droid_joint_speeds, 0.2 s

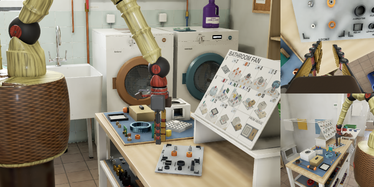R joints 58 33 37 81 0 28 -8, 348 -501 70, 1 -1 -100, -77 -64 0, 30. Torso joints 396. Base. Camera -640 -1631 616, 60 76 -24, 78 -62 0

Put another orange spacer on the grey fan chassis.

[-0.17, -0.35, 0.22, 0.46, 0.00, -0.32, 0.17, 0.77, 0.000, 0.000, 0.000, 0.00]
